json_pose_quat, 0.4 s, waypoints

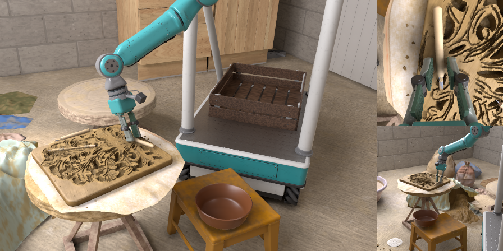R 782 -290 462, 9 34 -93, 97 -25 0, 22. Camera 1721 200 1059, -84 -27 -47, -32 95 3
{"arm": {"position": [0.782, -0.290, 0.462], "rotation": [0.111, -0.778, -0.601, -0.143], "gripper": 0.022}}

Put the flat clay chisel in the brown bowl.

{"arm": {"rotation": [0.111, -0.779, -0.601, -0.144], "gripper": 0.000}}
